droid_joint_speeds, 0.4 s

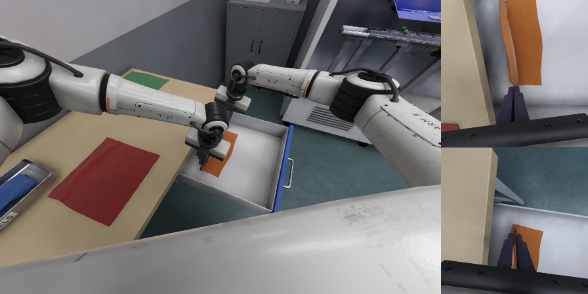R joints 78 22 -91 63 -93 68 -108, 603 -112 809, 12 19 -97, -52 -82 -22, 9. L joints 96 0 -118 91 -92 73 60, 418 7 809, 12 19 -97, -51 -83 -23, 2. Torso joints 353. Base. Head -10 56. Camera 140 -13 1310, 55 -10 -83, -17 -98 0

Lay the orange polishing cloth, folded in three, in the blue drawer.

[-0.13, 0.36, 0.03, 0.41, -0.05, -0.25, 0.03, 0.95, -0.07, -0.33, -0.05, -0.14, -0.04, 0.12, 0.21, 1.00, 0.000, 0.000, 0.000, 0.000, 0.00, 0.00]
